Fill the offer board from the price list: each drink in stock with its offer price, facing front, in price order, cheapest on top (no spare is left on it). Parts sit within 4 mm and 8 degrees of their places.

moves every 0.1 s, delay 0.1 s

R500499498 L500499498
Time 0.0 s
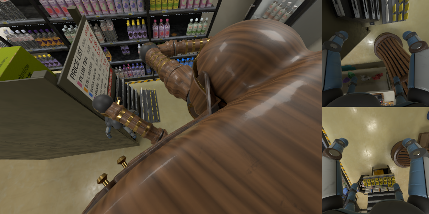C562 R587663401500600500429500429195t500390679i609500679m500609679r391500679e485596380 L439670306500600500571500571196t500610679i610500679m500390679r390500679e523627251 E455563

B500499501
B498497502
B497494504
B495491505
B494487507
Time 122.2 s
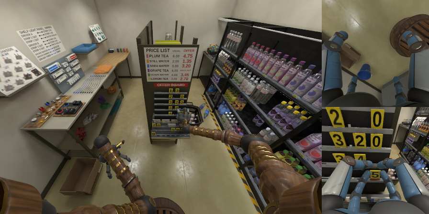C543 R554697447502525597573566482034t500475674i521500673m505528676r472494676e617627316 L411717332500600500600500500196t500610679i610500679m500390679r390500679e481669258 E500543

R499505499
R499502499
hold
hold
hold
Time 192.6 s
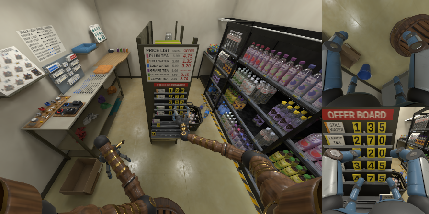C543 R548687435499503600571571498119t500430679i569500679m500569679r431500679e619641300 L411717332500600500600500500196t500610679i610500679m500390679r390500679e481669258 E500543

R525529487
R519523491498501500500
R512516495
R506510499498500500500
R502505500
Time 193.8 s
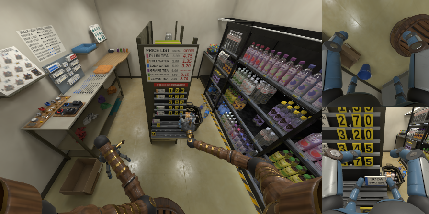C543 R561703429500507600571571495119t500430679i569500679m500569679r431500679e623643294 L411717332500600500600500500196t500610679i610500679m500390679r390500679e481669259 E500543

hold
hold
R499502505
R499506510
R499506509
R499505506t500503500i497500500m500497500r503500500
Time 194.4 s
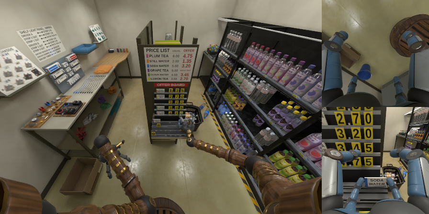C543 R561704432500507600571571495119t500430679i569500679m500569679r431500679e621644296 L411717332500600500600500500196t500610679i610500679m500390679r390500679e481669259 E500543

R499502502500500499500t500505500i495500500m500495500r505500500
R499500499t500508500i492500500m500492500r508500500
R499500498t500511500i489500500m500488500r512500500
Rt500512500i488500500m500488500r512500500
Rt500511500i488500500m499500500r500501500
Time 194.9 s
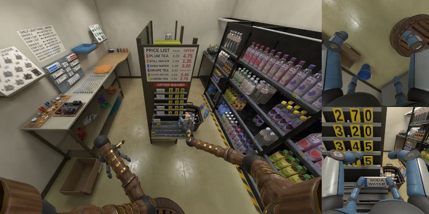C543 R561706433500507600571570495103t500441679i560500679m501563679r436499679e619644297 L411717332500600500600500500196t500610679i610500679m500390679r390500679e481669259 E500543

R499499499t500500499i499500500m498496499r504502499
Rt500500499i498500499m498491498r509502498
Rt500499499i498500498m499490498r510502498
Rm498490498
Ri498500499
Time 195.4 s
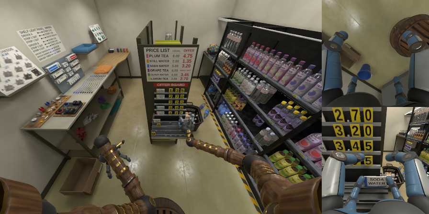C543 R561706433500507600571570495096t500446678i552500678m504561679r439496679e619644297 L411717332500600500600500500196t500610679i610500679m500390679r390500679e481669259 E500543

hold
R500499498502500500500
R500499495505500500500
R499497494506500500500
R499493495504500500500
R499490497
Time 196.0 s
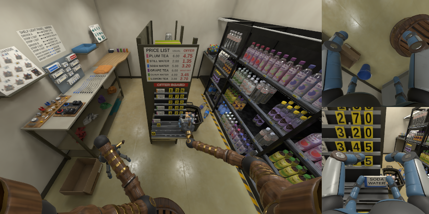C543 R561706432500502600571570499095t500446678i551500677m504560679r439496679e618646296 L411717332500600500600500500196t500610679i610500679m500390679r390500679e481669258 E500543

R499489499
R498487500501500500500
R497482499
R492474500
R485467502501500500500
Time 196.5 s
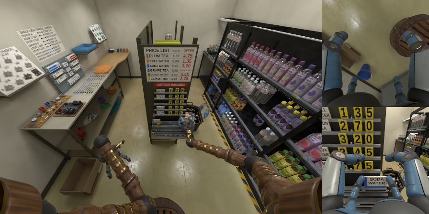C543 R561698431500500600571571500095t500446678i551500677m504560679r439496679e621643295 L411717332500600500600500500196t500610679i610500679m500390679r390500679e481669258 E500543

R478464505
R471463508
R465466509501500500500
R461469510502500500500
R460471511
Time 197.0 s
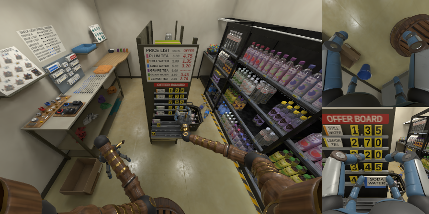C543 R546680436500499600571571501095t500446678i551500677m504560679r439496679e618641302 L411717332500600500600500500196t500610679i610500679m500390679r390500679e481670259 E500543

R459473512
R459475512501500500500
R458477513
R458479514501500500500
R457481515501500500500
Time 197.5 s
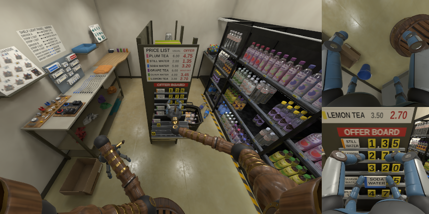C543 R527668443500498600571571502095t500446678i551500677m504560679r439496679e607640312 L411717332500600500600500500196t500610679i610500679m500390679r390500679e481669258 E500543

R457484516
R456486518502500500500
R461489519
R470494518
R481499514
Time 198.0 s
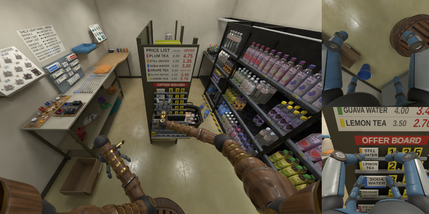C543 R504660453501495600571571503095t500446678i551500677m504560679r439496679e587636325 L411717332500600500600500500196t500610679i610500679m500390679r390500679e481669258 E500543

R491502510501499500500
R498502506
hold
R501500499
hold
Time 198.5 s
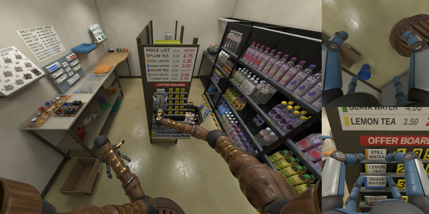C543 R498661458500494600571571504095t500446678i551500677m504560679r439496679e579635328 L411717332500600500600500500196t500610679i610500679m500390679r390500679e481669258 E500543

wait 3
R501499499
hold
R501499498
hold
hold
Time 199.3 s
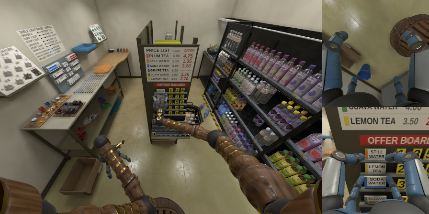C543 R499661458500495600571571504095t500446678i551500677m504560679r439496679e580635328 L411717332500600500600500500196t500610679i610500679m500390679r390500679e481669258 E500543

hold
R500501499501500500500
R500503500503500500500
R500504500
R500504501
R500504500
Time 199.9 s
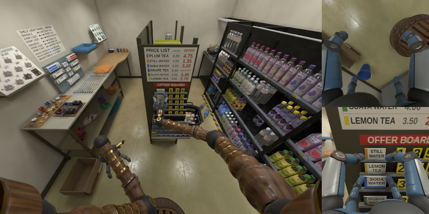C543 R499662458500492600571570506095t500446678i551500677m504560679r439496679e578635328 L411717332500600500600500500196t500610679i610500679m500390679r390500679e481669258 E500543

R500505498
R500506498
R500506499
R500504499
hold
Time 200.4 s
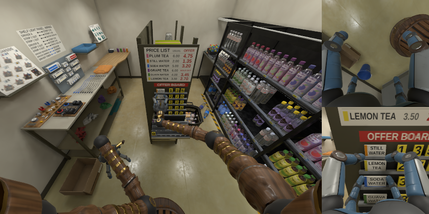C543 R499666459500492600571570506095t500446678i551500677m504560679r439496679e577636328 L411717332500600500600500500196t500610679i610500679m500390679r390500679e481669258 E500543

hold
hold
R501498498m496493499r507504499
R501497497t500496500i505500501m496498499r503504499
R500496494t500488501i514500502m496505500r496504500
R500495490t500494501i508500502m496500500r501504500e505498500
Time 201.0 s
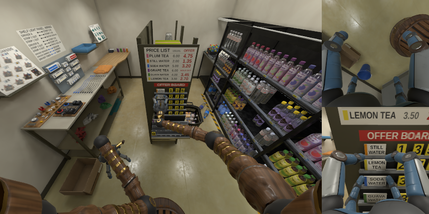C543 R499666458500492600571570506097t500444678i553500678m503561678r439496679e577636327 L411717332500600500600500500196t500610679i610500679m500390679r390500679e481669258 E500543

R501494482498500500500t500492501i510500501m497504501r496504501
R502494474497500500500t500491500i511500500m499509500r491502500
R506496464497500500500t500485500i516500500m500515500r485501500
R509496457497500500500t500483500i518500500m500517500r483500500
R513498452497500500500t500483500i518500500m500518500r482500500
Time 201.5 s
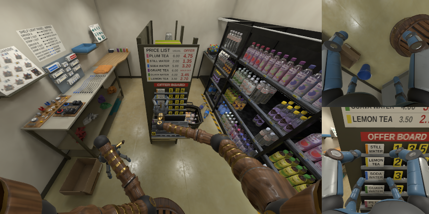C543 R500664447500496600571571503121t500429679i570500679m500570679r430501679e586639323 L411717332500600500600500500196t500610679i610500679m500390679r390500679e481669258 E500543

R516501450497500500500t500487500i514500500m500514500r486500500
R518504450497501500500
R519506450497501500500
R520506451498501500500
R522507452498501500500
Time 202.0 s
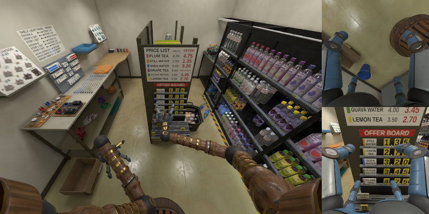C543 R509666421500503600571571498159t500411679i589500679m500589679r411500679e603646309 L411717332500600500600500500196t500610679i610500679m500390679r390500679e481669259 E500543

R523509452497500500500
R522509453497500500500
R520508459497501500500
R517507466496501500500
R512506475496501499500
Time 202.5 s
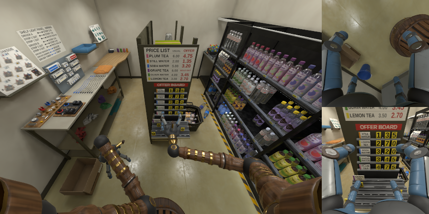C542 R520670396499509600571571494159t500411679i589500679m500589679r411500679e618647294 L411717332500600500600500500196t500610679i610500679m500390679r390500679e481670259 E500543

R508504483497501499500
R504502491
hold
hold
hold
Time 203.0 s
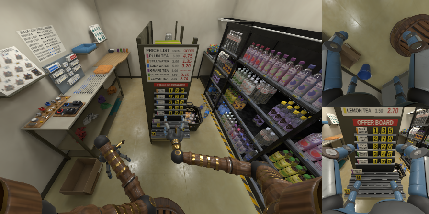C542 R525673388500513599571570491159t500411679i589500679m500589679r411500679e623645290 L411717332500600500600500500196t500610679i610500679m500390679r390500679e481670259 E500543

hold
hold
R499499499
R498499499
hold
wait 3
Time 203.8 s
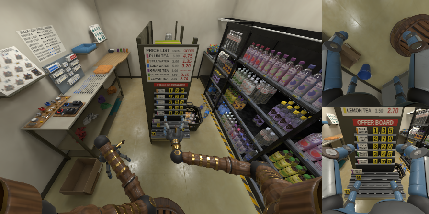C543 R525673388500513599571570490159t500411679i589500679m500589679r411500679e623646290 L411717332500600500600500500196t500610679i610500679m500390679r390500679e481670259 E500543

hold
hold
hold
hold
hold
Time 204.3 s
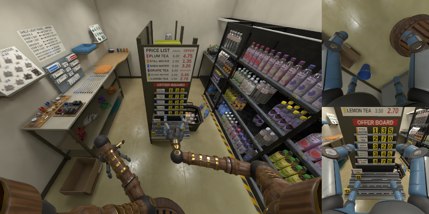C543 R525673388500513599571570490159t500411679i589500679m500589679r411500679e623646290 L411717332500600500600500500196t500610679i610500679m500390679r390500679e481670259 E500543

done
